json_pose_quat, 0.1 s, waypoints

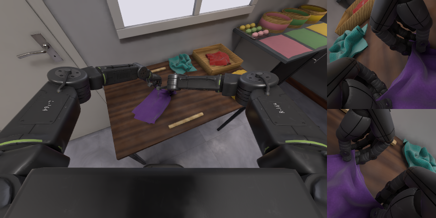R 595 -38 794, 1 0 -100, 100 0 1, 0, tips 13 34 103, 18 47 105, 3 46 105, -10 42 102, -23 43 92. L 636 43 792, 1 -1 -100, -65 76 -1, 0, tips 14 -35 102, 18 -48 105, 3 -48 105, -10 -43 102, -23 -46 92. Base. Head 0 58. Camera 124 0 1335, 53 0 -85, 0 -100 0
{"right": {"position": [0.595, -0.038, 0.794], "rotation": [0.006, 0.706, 0.709, 0.004], "gripper": 0.000, "thumb": [0.013, 0.034, 0.103], "index": [0.018, 0.047, 0.105], "middle": [0.003, 0.046, 0.105], "ring": [-0.010, 0.042, 0.102], "little": [-0.023, 0.043, 0.092]}, "left": {"position": [0.636, 0.043, 0.792], "rotation": [0.004, -0.346, 0.938, -0.005], "gripper": 0.000, "thumb": [0.014, -0.035, 0.102], "index": [0.018, -0.048, 0.105], "middle": [0.003, -0.048, 0.105], "ring": [-0.010, -0.043, 0.102], "little": [-0.023, -0.046, 0.092]}, "base": [0.000, 0.000, 0.000], "head": [0.002, 1.011]}

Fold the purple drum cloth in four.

{"right": {"position": [0.589, -0.031, 0.837], "rotation": [0.040, 0.705, 0.708, 0.011], "thumb": [0.014, 0.049, 0.097], "index": [0.017, 0.036, 0.102], "middle": [0.004, 0.041, 0.103], "ring": [-0.010, 0.041, 0.102], "little": [-0.023, 0.044, 0.092]}, "left": {"position": [0.630, 0.049, 0.836], "rotation": [0.024, -0.346, 0.937, -0.033], "thumb": [0.014, -0.046, 0.097], "index": [0.018, -0.041, 0.102], "middle": [0.004, -0.045, 0.103], "ring": [-0.010, -0.044, 0.102], "little": [-0.023, -0.045, 0.092]}, "base": [0.000, 0.000, -0.001], "head": [0.003, 1.010]}
